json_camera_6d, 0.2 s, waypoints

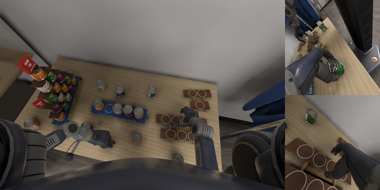R 247 144 768, 0 45 89, 11 -89 45, 68, tips 15 5 124, 24 88 125, 6 89 125, -10 41 66, -22 40 59. L -209 273 718, 0 45 89, -99 -14 7, 51, tips 15 -13 125, 24 -79 126, 6 -79 126, -10 -40 65, -21 -39 58. Base. Head 0 63. Camera 812, 0 -45 -89
{"right": {"position": [0.247, 0.144, 0.768], "rotation": [-0.994, -0.101, 0.048, 0.112, -0.887, 0.448], "gripper": 0.068, "thumb": [0.015, 0.005, 0.124], "index": [0.024, 0.088, 0.125], "middle": [0.006, 0.089, 0.125], "ring": [-0.010, 0.041, 0.066], "little": [-0.022, 0.040, 0.059]}, "left": {"position": [-0.209, 0.273, 0.718], "rotation": [-0.153, 0.881, -0.448, -0.988, -0.136, 0.070], "gripper": 0.051, "thumb": [0.015, -0.013, 0.125], "index": [0.024, -0.079, 0.126], "middle": [0.006, -0.079, 0.126], "ring": [-0.010, -0.040, 0.065], "little": [-0.021, -0.039, 0.058]}, "base": [0.000, 0.000, 0.000], "head": [-0.002, 1.100]}

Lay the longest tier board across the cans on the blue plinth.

{"right": {"position": [0.247, 0.144, 0.768], "rotation": [-0.994, -0.101, 0.048, 0.112, -0.887, 0.448], "gripper": 0.068, "thumb": [0.015, 0.006, 0.124], "index": [0.024, 0.088, 0.125], "middle": [0.006, 0.088, 0.125], "ring": [-0.010, 0.041, 0.066], "little": [-0.022, 0.039, 0.059]}, "left": {"position": [-0.209, 0.262, 0.706], "rotation": [-0.136, 0.883, -0.450, -0.991, -0.120, 0.063], "gripper": 0.035, "thumb": [0.018, -0.049, 0.115], "index": [0.022, -0.062, 0.122], "middle": [0.006, -0.061, 0.120], "ring": [-0.010, -0.040, 0.062], "little": [-0.020, -0.039, 0.055]}, "base": [0.000, 0.000, 0.000], "head": [-0.002, 1.100]}
